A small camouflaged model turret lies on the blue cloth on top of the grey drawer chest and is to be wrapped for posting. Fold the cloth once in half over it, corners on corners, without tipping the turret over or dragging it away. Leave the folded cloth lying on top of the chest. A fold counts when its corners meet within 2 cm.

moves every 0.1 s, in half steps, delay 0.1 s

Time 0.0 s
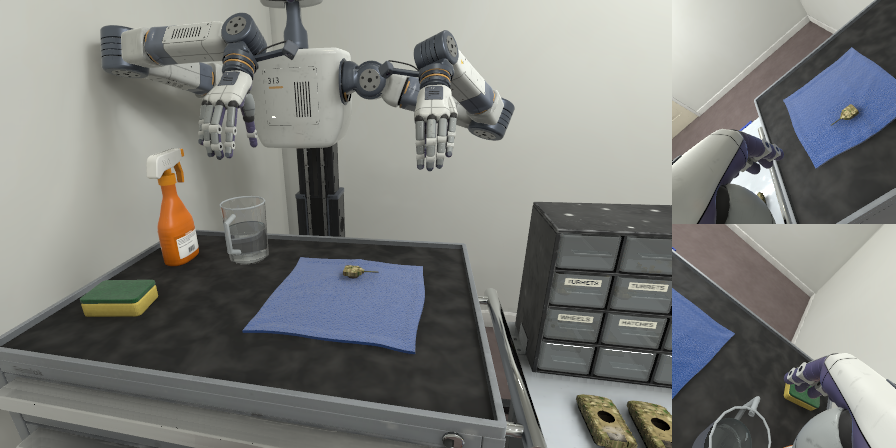C520 R451527427500600500478500403096t515488623i521606624m504606625r487607622l472604602e379480481 L541537433500600500522500597096t515512623i521394624m504394625r487393622l472396602e601527507

hold
B500504500
B500513500
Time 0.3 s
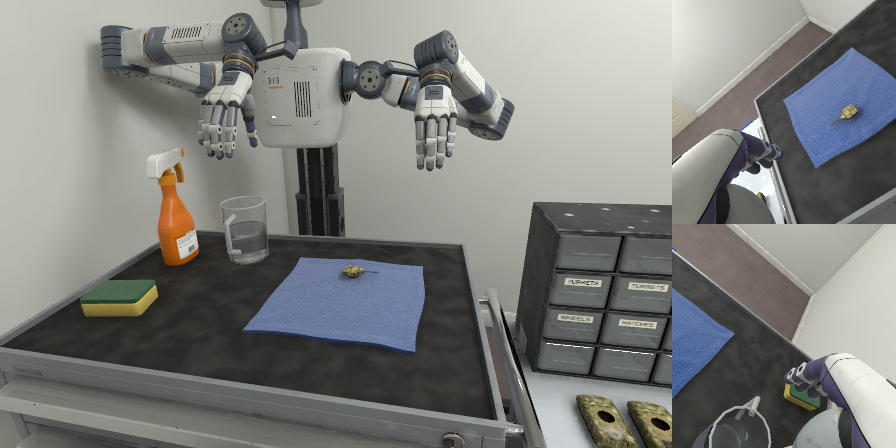C520 R452527427500600500478500403096t515488623i521606624m504606625r487607622l472604602e379480481 L541537433500600500522500597096t515512623i521394624m504394625r487393622l472396602e602527507

B500526500
B500539500
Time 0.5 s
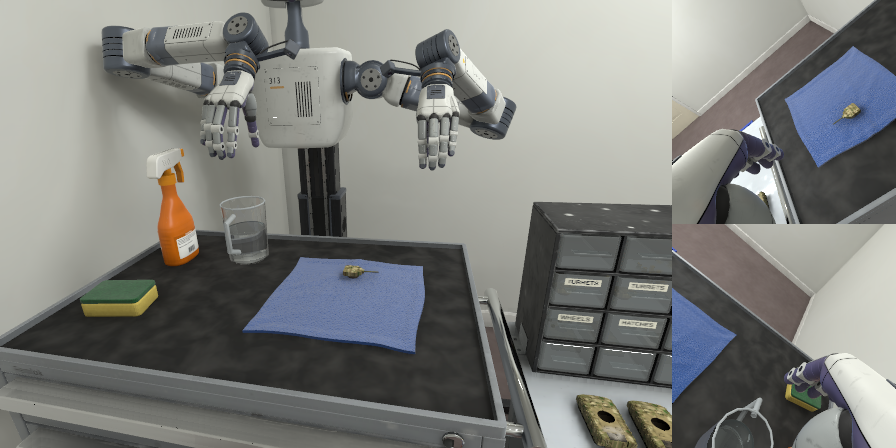C520 R453527426501600500477500403096t515488623i521606624m504606625r487607622l472604602e381480481 L543537433500600500522500597096t515512623i521394624m504394625r487393622l472396602e603527506

B500550500
B500558500
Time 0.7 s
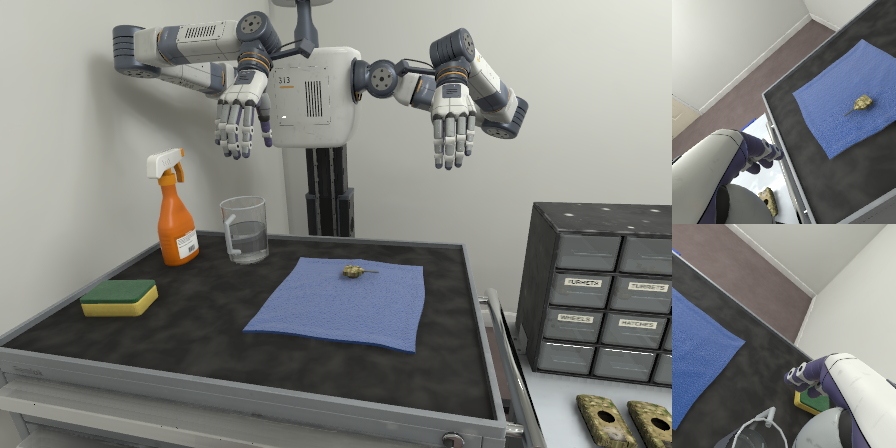C520 R466527424500600500478500403096t515488623i521606624m504606625r487607622l472604602e393480478 L555537430500600500522500597096t515512623i521394624m504394625r487393622l472396602e616527503

B500563500
B500565500
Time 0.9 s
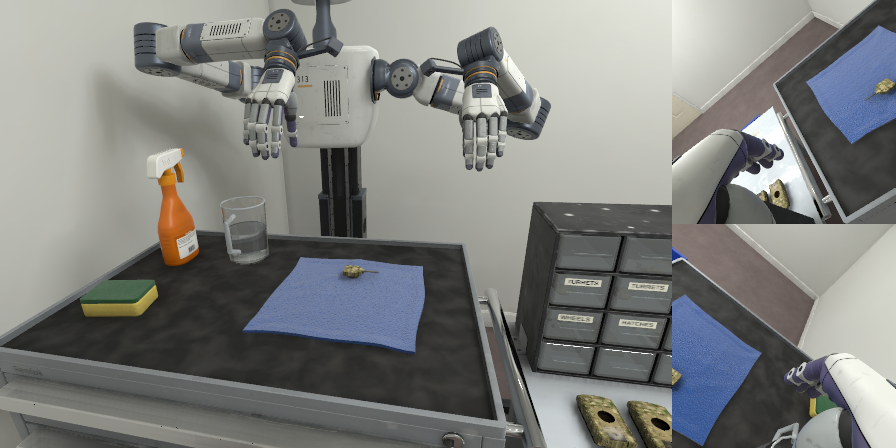C520 R476527421500600500478500403096t515488623i521606624m504606625r487607622l472604602e400480476 L566537428500600500522500597096t515512623i521394624m504394625r487393622l472396602e623527502

B500564500
B500561500
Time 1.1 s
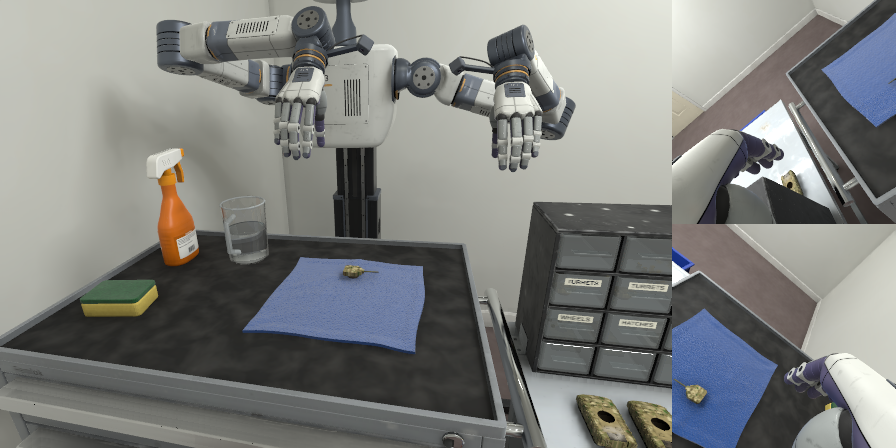C520 R490527418500600500478500403096t515488623i521606624m504606625r487607622l472604602e413480473 L579537425500600500522500597096t515512623i521394624m504394625r487393622l472396602e636527499

B501554500
B501545500
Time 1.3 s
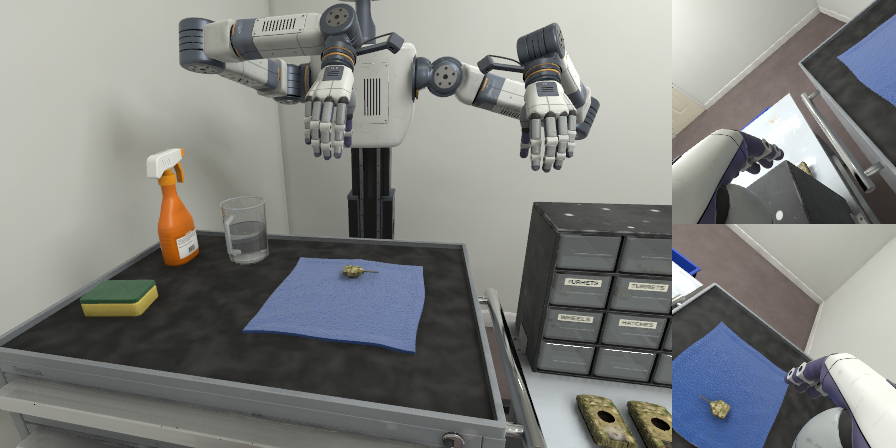C520 R503527415500600500478500403096t515488623i521606624m504606625r487607622l472604602e426480470 L592538422500600500522500597096t515512623i521394624m504394625r487393622l472396602e649527496

B500534499
B499522499
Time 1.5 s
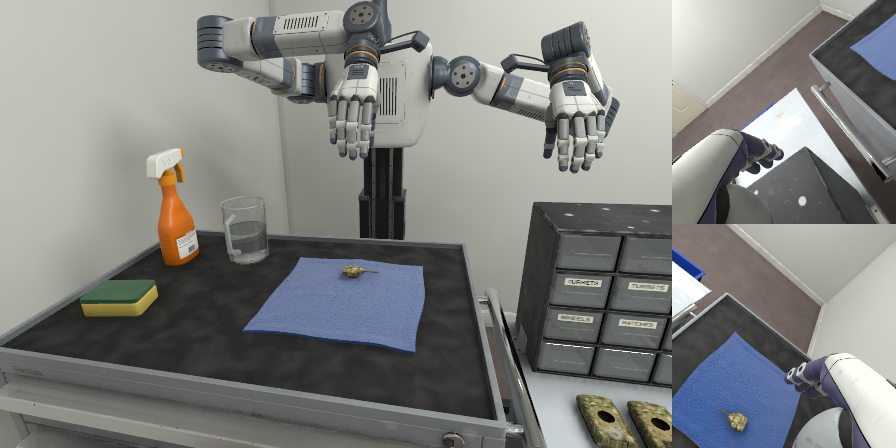C520 R512527413500600500478500403096t515488623i521606624m504606625r487607622l472604602e436480468 L601538419499600500522500597096t515512623i521394624m504394625r487393622l472396602e659527493

B500510500
hold
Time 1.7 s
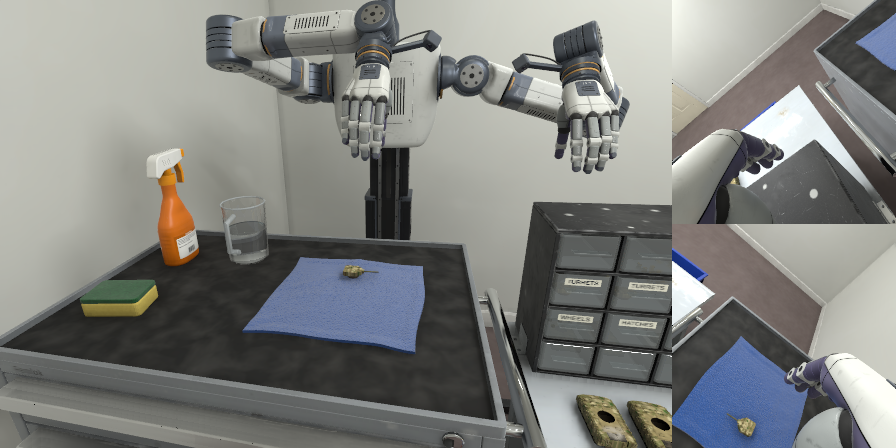C520 R515527412500600500477500403096t515488623i521606624m504606625r487607622l472604602e441480467 L605538418500600500522500597096t515512623i521394624m504394625r487393622l472396602e664527492

hold
hold
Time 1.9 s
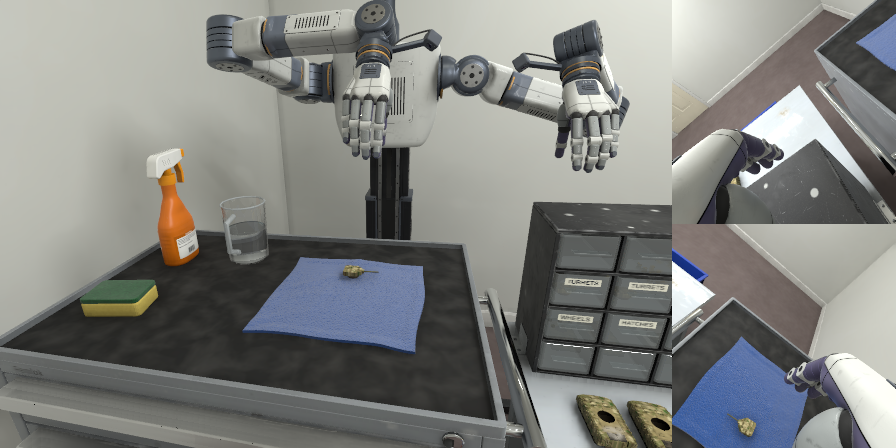C520 R515527412500600500477500403096t515488623i521606624m504606625r487607622l472604602e442480466 L604537419500600500522500597096t515512623i521394624m504394625r487393622l472396602e665527492

hold
hold
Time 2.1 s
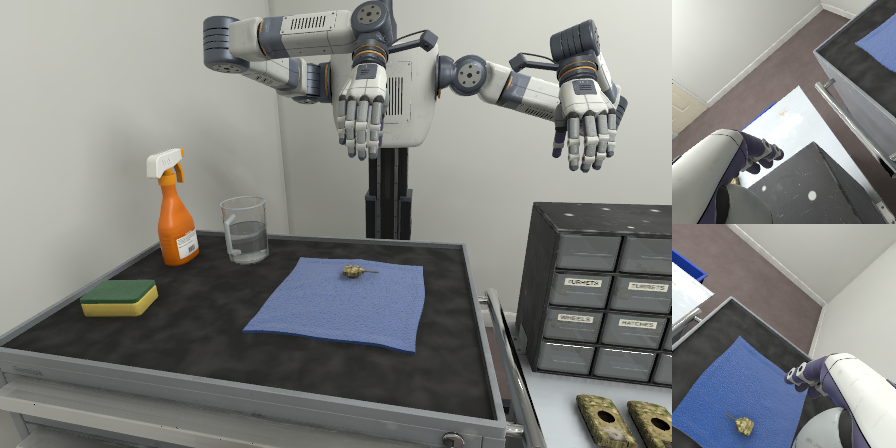C520 R514527412500600500477500403096t515488623i521606624m504606625r487607622l472604602e442480467 L603537419500600500522500597096t515512623i521394624m504394625r487393622l472396602e664527492

hold
hold
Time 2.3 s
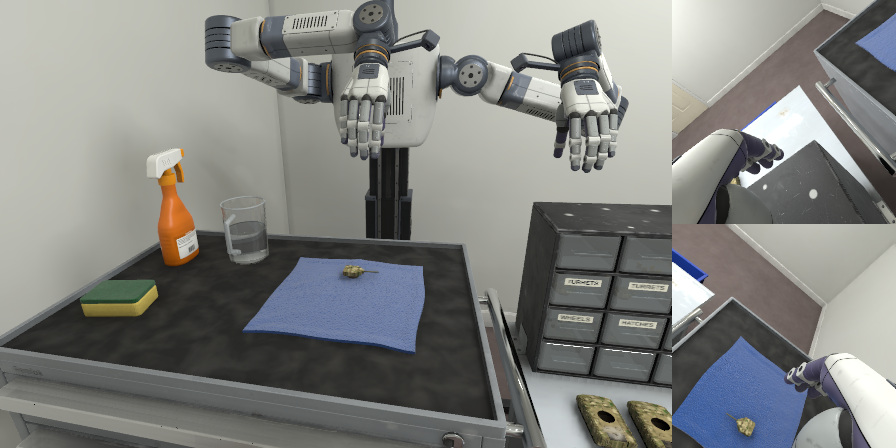C520 R515527412500600500477500403096t515488623i521606624m504606625r487607622l472604602e442480467 L604538419500600500522500597096t515512623i521394624m504394625r487393622l472396602e664527492

hold
R488500489t500505501i500495501m500494500r500494500l500496502 L482500488500502500500t500495501i500505501m500506500r500506500l500504502
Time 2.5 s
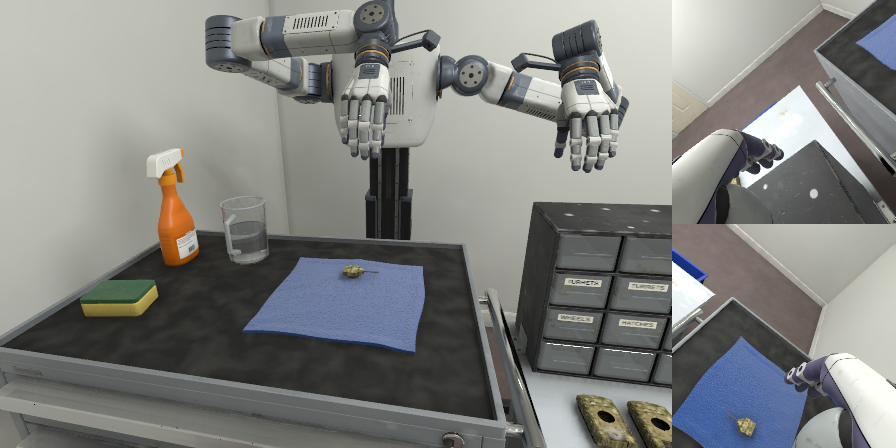C520 R515527412500600500478500403096t515488623i521606624m504606625r487607622l472604602e442480466 L604537419500600500522500597096t515512623i521394624m504394625r487393622l472396602e664527492

R479500478500498500500t500512501i500488501m500488500r500488500l500491505 L467500474t500489501i500512501m500512500r500512500l500509505
R471502469500496500500t500512501i500486501m500488500r500488500l500493504 L456500464500504500500t500488501i500514501m500512500r500512500l500507504e495460451
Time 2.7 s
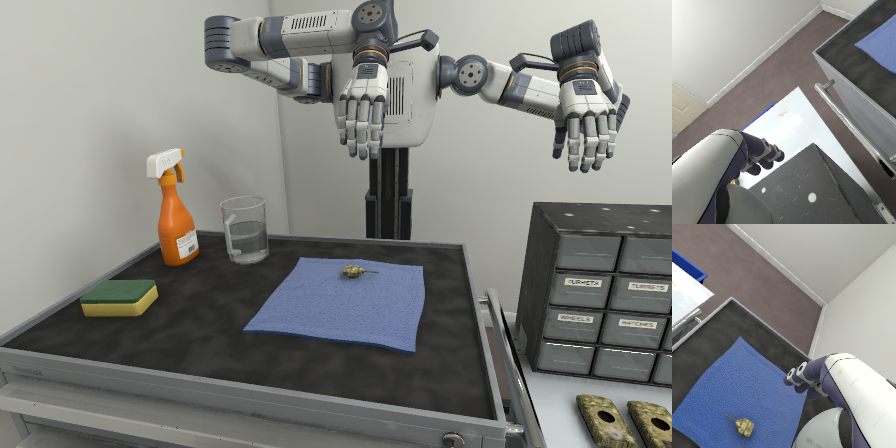C520 R513527411500600500478500403095t515491624i521602625m504602625r488603622l472602604e442480467 L602538417500600500523500597095t515509624i521398625m504398625r488397622l472398604e665526491

R467504467t500512500i500489500m500488500r500488500l500494503 L452502462500504500500t500488500i500511500m500512500r500512500l501506503e474506438
R463504464500496500500t500512500i500489500m500488500r500488500l501490503 L447502458500504500500t500488500i500511500m500512500r500512500l501510503
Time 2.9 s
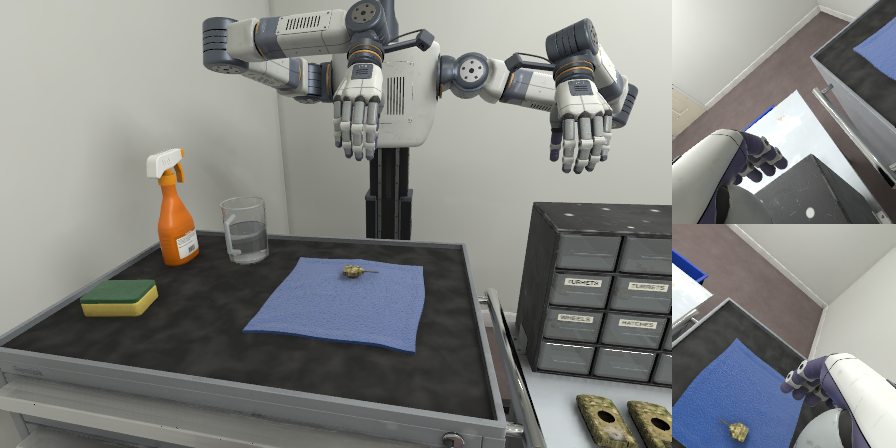C520 R510528407500600500479500402074t515502624i521590626m504592625r488592622l472595607e439481468 L597538413500600500525500597074t515498624i521410626m504408625r488408622l472405607e663522484

R456504457500496500500t500512500i500489500m500488500r500488500l501489502 L433502448500506500500t500488500i500511500m500512500r500512500l500511502
R446508447500494500500t500512500i500489500m500488500r500488500l500487501 L416502436498508501500t500488500i500511500m500512500r500512500l500511501
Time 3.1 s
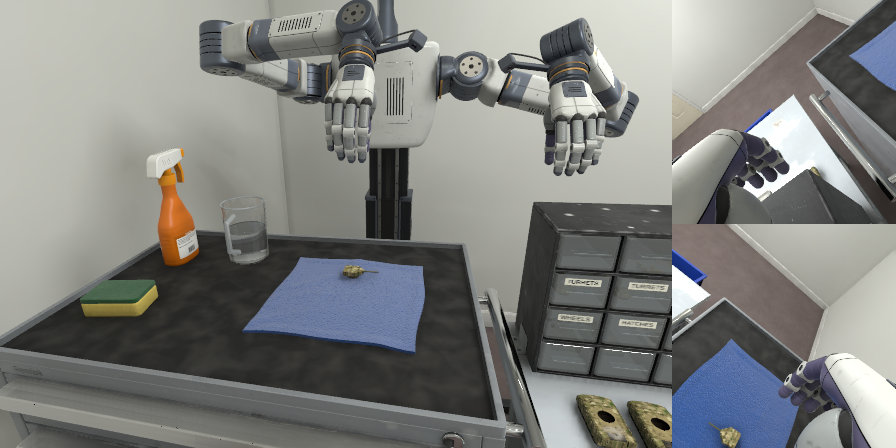C520 R507528405500600500480500402062t515508624i521585626m504586625r488586622l473589609e438481468 L593538410500600500525499597062t515492624i521415626m504414625r488414622l473411609e661524480

R438512438500494500500t500511500i500490500m500489500r500490500l500489500 L403506427498510501500t500489500i500510500m500510500r500510500l500511500
R437518436499494498500t500508499i500496499m500498499r500495500l500494500 L399508425499508498500t500492499i500504499m500502499r500506500l500507500
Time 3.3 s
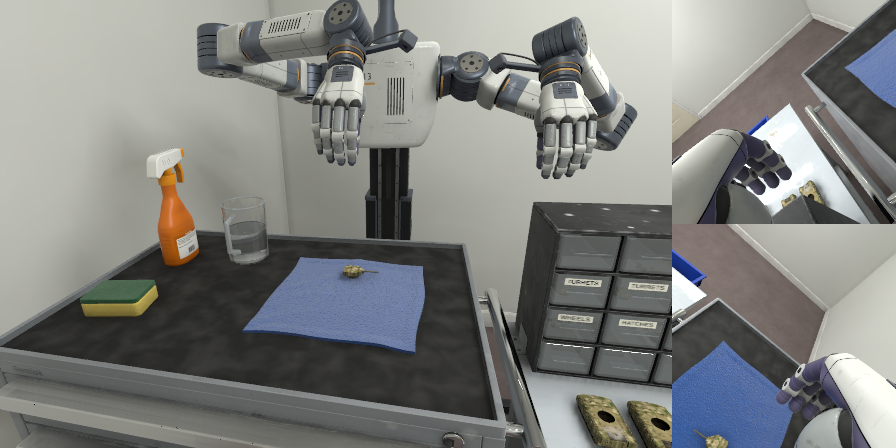C520 R502528399500600501482501402048t515515624i521578626m504578625r488578622l473581609e436483469 L585538404499600500528500596048t515485624i521422626m504422625r488422622l473418609e653530470

R435520437499494498500t500500499i500497500m500497500r500497500l500497500 L402510425499508498500t499500500i500503500m500503500r500503500l500503500
R440526441497494499500t500504499i500495499m500497499 L403512427499508498500t500497500i500504500m500502500l500501500
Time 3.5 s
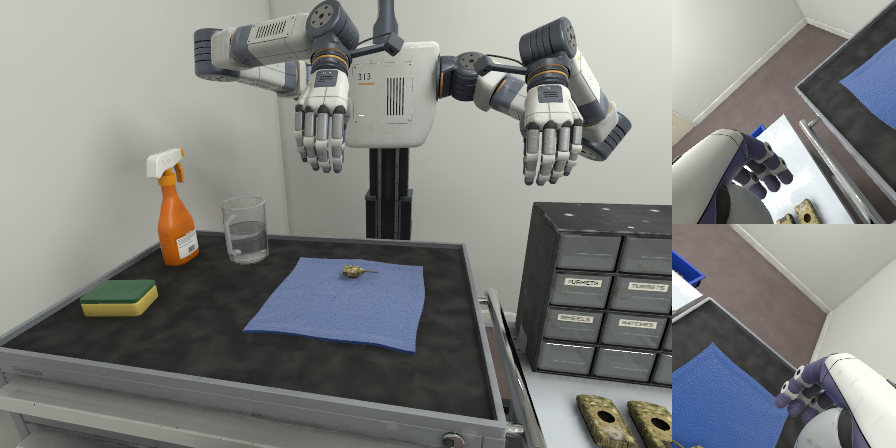C520 R496530393500600501484501401040t515520624i521574625m504576625r488575622l473577609e434485469 L575539396500600501531499595040t515480624i521426625m504424625r488425622l472423609e643533461

R441530443498494501500t501518496i500488498m500493499 L406516428498508501500t501483496i500511498m500506499l500501500
R444534443498494501500t500503500i500498500m500499500 L407518429498508501500t501496500i500502500m500501500
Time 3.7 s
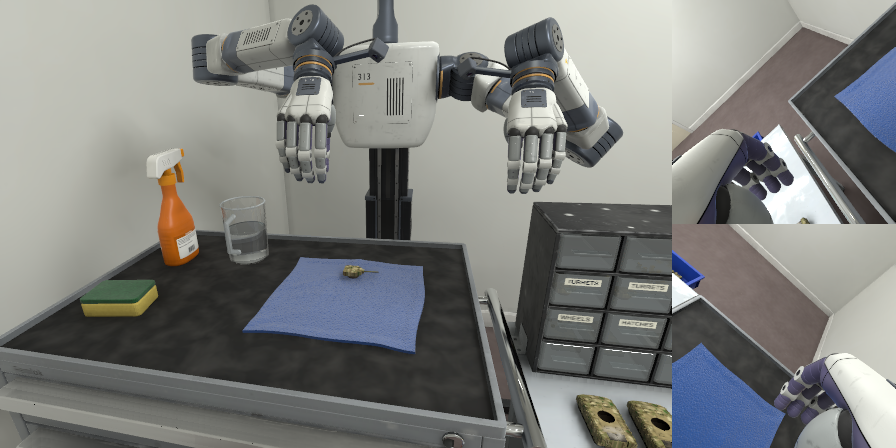C520 R490533387500600500486500401035t515522623i521571625m504573625r488574622l473576609e433487470 L565540389501600501534499594037t515479624i521428625m504426625r488426622l472423609e634535453

R444542443500494500500t500495502i500505501 L406522428498508501500t500504501i500496501
R446548447500492500500 L406526428498510501500i500494501
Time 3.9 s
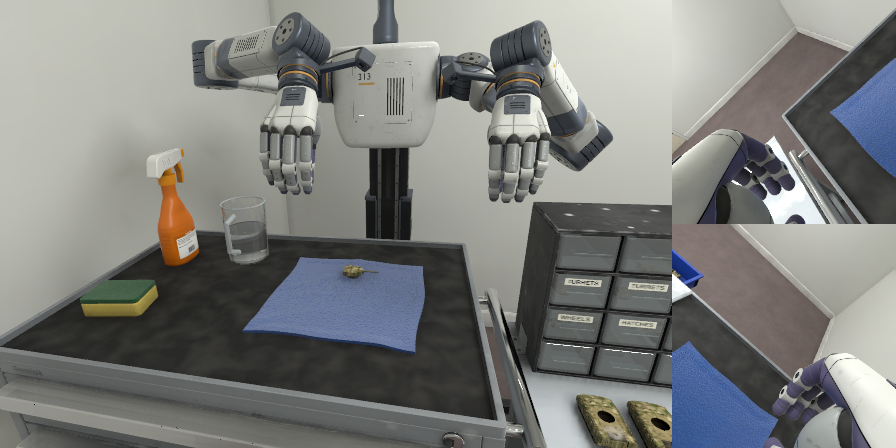C520 R484536382500600500488500401027t515528623i521568625m504572625r488574622l473576609e432489470 L556542382501600501536499593028t516473623i521431625m504428625r488426622l472424609e625535448

R450554452498492501500t500495501 L406532428498510501500
R455558455497494499500 L410538430498508501500
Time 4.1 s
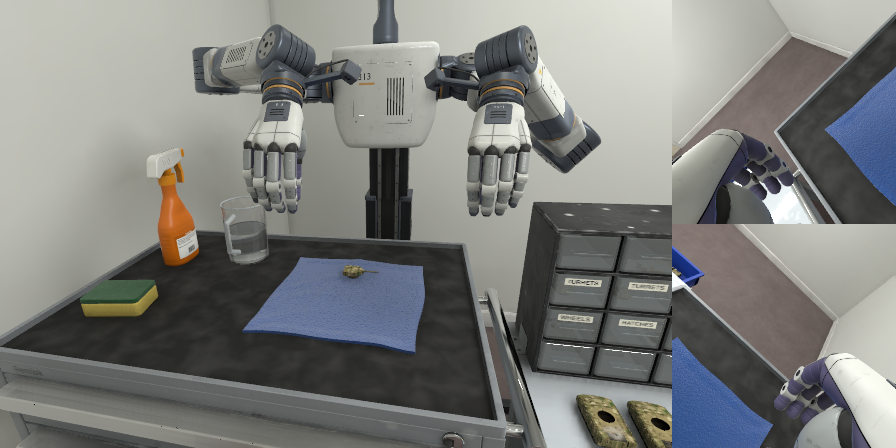C520 R478542376500600501492501400037t515521625i521573625m504573625r488574622l473576609e433494469 L544545374501600501540499591037t515479624i521427625m504427625r488426622l472424609e611535442

R460566459497494499500 L412544430498508501500
R464572463500494500500 L415552431498508501500
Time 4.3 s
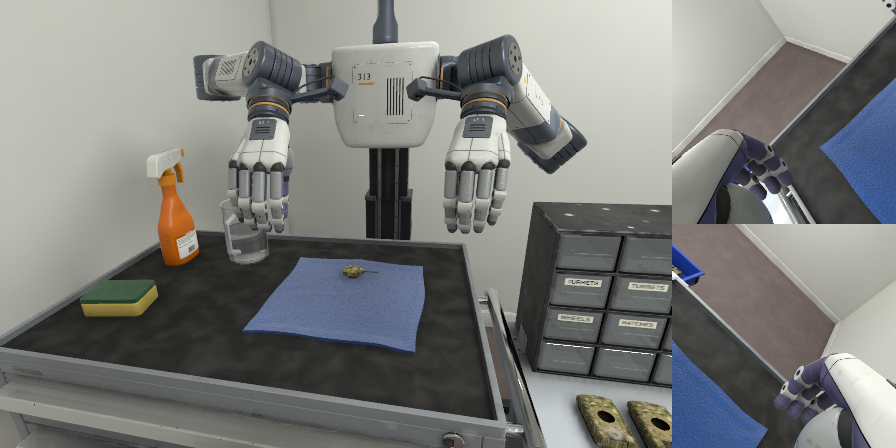C520 R474549372500600500494500400038t515520624i521573625m504573625r488574622l473576609e434498468 L536549367501600501543499590037t515479625i521427625m504427625r488426622l472424609e603534439

R469576467500494500500 L420562435498508501500
R474578471498494501500 L425570439498508501500
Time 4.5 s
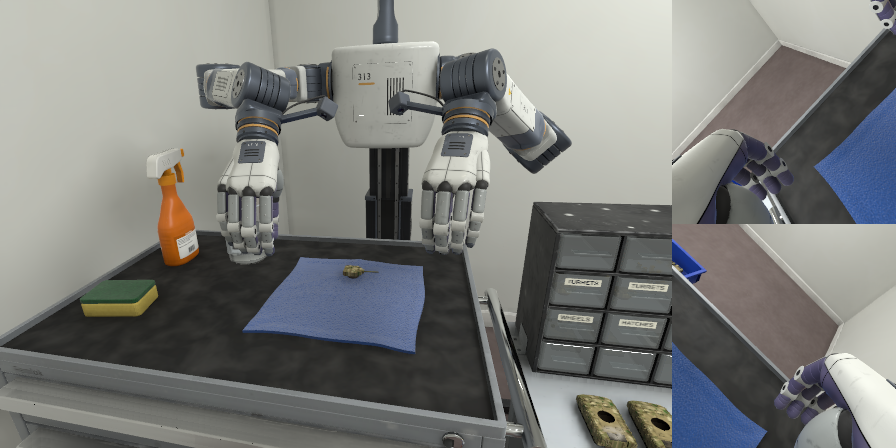C520 R471556368500600501496501400038t515520624i521573625m504573625r488574622l473576609e435502467 L527554361501600501546499589037t515479625i521427625m504427625r488426622l472424609e594533437

R479572478497494499500 L440574451498506501500
R486562485 L455570463498504501500
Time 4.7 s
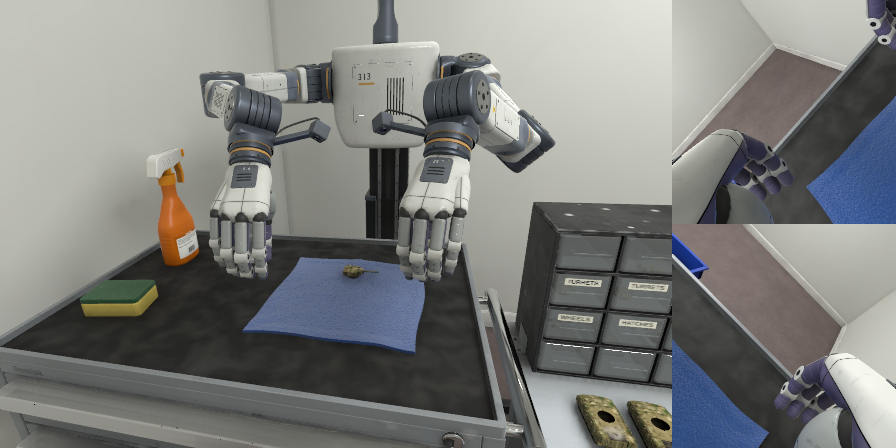C520 R469562366500600500498500400038t515520624i521573625m504573625r488574622l473576609e436504467 L522560357501600501548499588037t515479625i521427625m504427625r488426622l472424609e589532437

R490546492500496500500 L473558477498504501500
R495534496 L483544485
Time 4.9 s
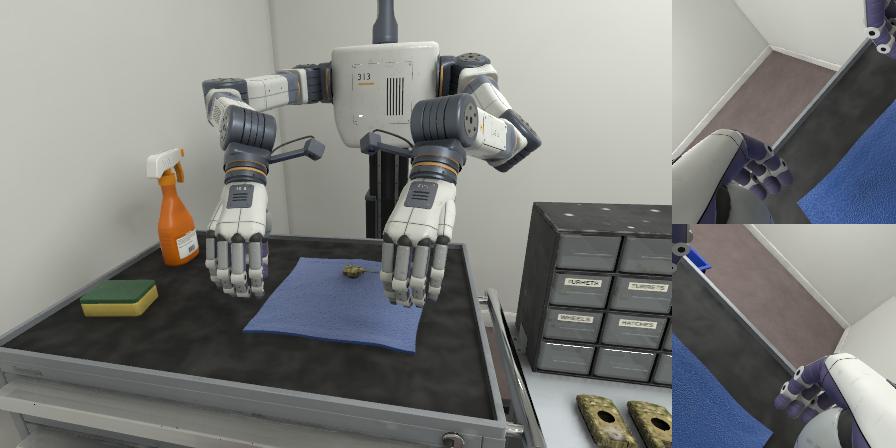C520 R467567365500600500499500400038t515520624i521573625m504573625r488574622l473576609e437508466 L518566354501600501549499587037t515479625i521427625m504427625r488426622l472424609e583532437

R499518498 L495526492
L498512497499500503500
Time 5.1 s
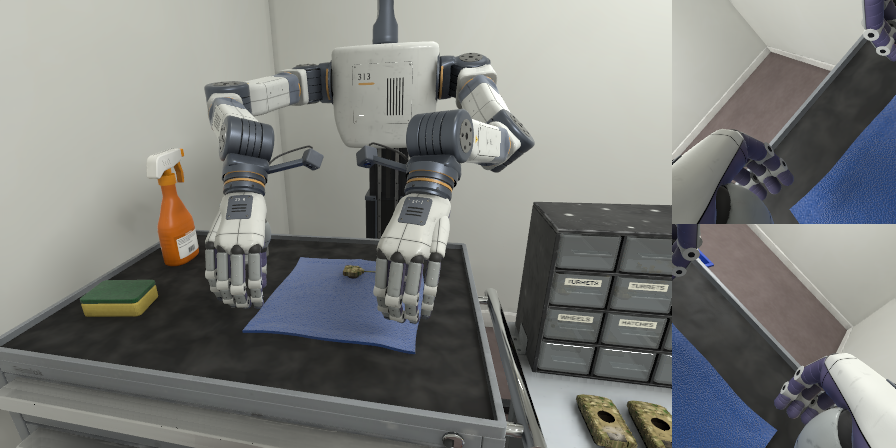C520 R467570365500600500500500400038t515520624i521573625m504573625r488574622l473576609e438510466 L516570352501600500550499587037t515479625i521427625m504427625r488426622l472424609e580532437

hold
hold
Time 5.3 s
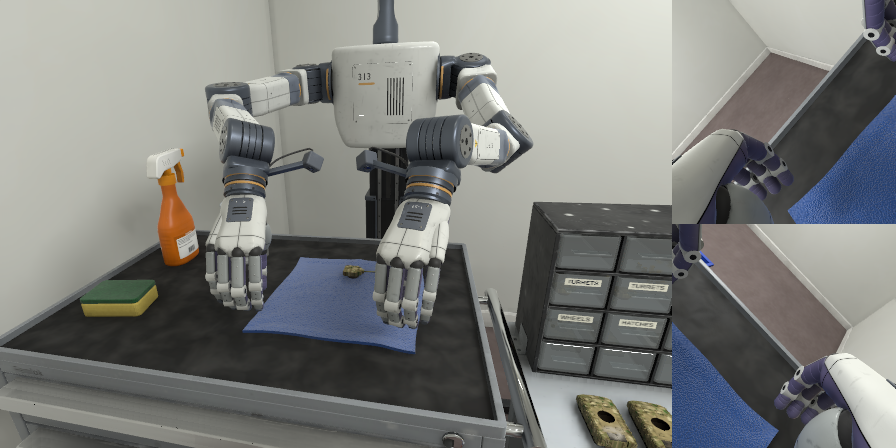C520 R467571365500600500500500400038t515520624i521573625m504573625r488574622l473576609e439510466 L516570352500600500550500587037t515479625i521427625m504427625r488426622l472424609e579532437

hold
R502516499 L503516501
R503532501 L504532500
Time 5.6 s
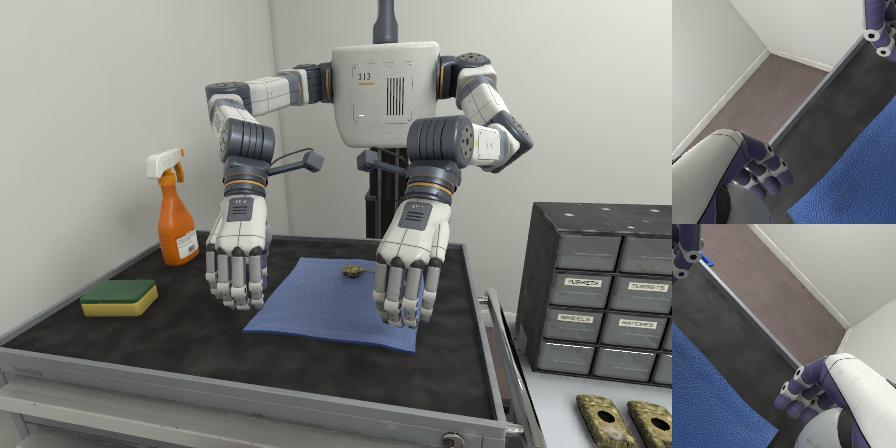C520 R467571365500600500500500400038t515520624i521573625m504573625r488574622l473576609e438510466 L516570352500600500550500587037t515479625i521427625m504427625r488426622l472424609e579532437

R503548501 L506548501
R502548499 L503550501
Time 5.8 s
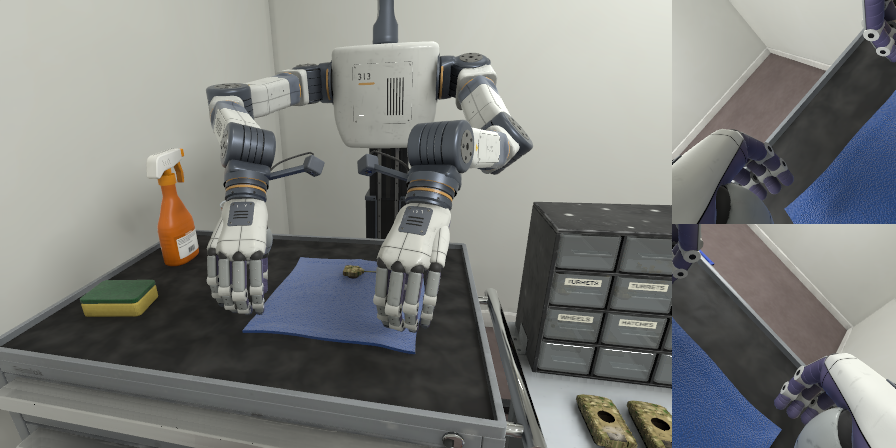C520 R467574365500600500500500400038t515520624i521573625m504573625r488574622l473576609e440513466 L517574352500600500550500587037t515479625i521427625m504427625r488426622l472424609e579534438

R500542500 L500542500
R500530500 L500530500
